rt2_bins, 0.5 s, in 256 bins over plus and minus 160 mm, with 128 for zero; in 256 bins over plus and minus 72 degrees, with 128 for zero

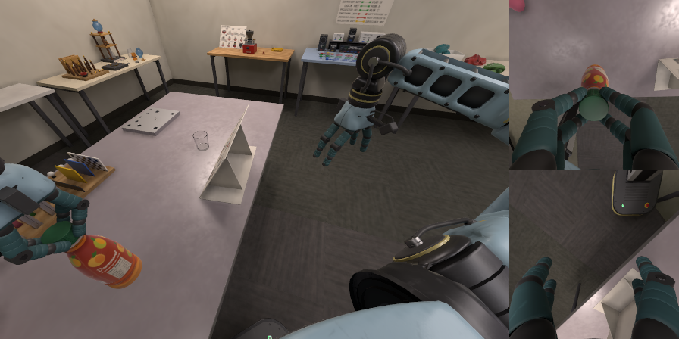R 373 -414 1115, 0 0 -100, 0 100 0, 112, tips 19 -66 131, 19 66 131, -19 66 131, -19 -66 131. L 380 185 1146, 0 0 -100, 74 -67 0, 16, tips 20 15 130, 19 -17 130, -19 -13 129, -19 12 129. Base. Camera 127 -36 1425, 64 -31 -71, -43 -90 0

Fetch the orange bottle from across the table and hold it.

0 128 128 128 128 128 128 0 128 128 128 128 128 128 128 128 128 128 128 128 128 128 128 128 128 128 253 128 128 128 129 128 128 129 128 129 129 129 128 128 128 128
